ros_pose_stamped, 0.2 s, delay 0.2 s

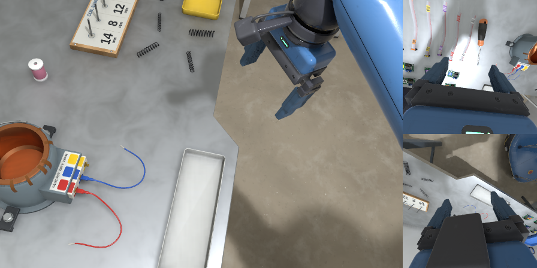R 531 -324 999, 14 6 -99, -92 38 -11, 94. L 579 202 998, 15 -3 -99, 55 -83 11, 94. Camera 422 57 1471, 24 -44 -86, -79 -61 9
right_pose: {position: {x: 0.5312, y: -0.3235, z: 0.9990}, orientation: {x: -0.556, y: 0.828, z: -0.014, w: 0.075}}
right_gripper: {position: 0.0940}
left_pose: {position: {x: 0.5792, y: 0.2020, z: 0.9981}, orientation: {x: 0.954, y: 0.289, z: 0.069, w: 0.036}}
left_gripper: {position: 0.0940}

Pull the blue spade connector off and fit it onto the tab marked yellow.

right_pose: {position: {x: 0.5319, y: -0.3232, z: 0.9775}, orientation: {x: -0.556, y: 0.828, z: -0.014, w: 0.075}}
left_pose: {position: {x: 0.5800, y: 0.2020, z: 0.9770}, orientation: {x: 0.954, y: 0.289, z: 0.070, w: 0.036}}
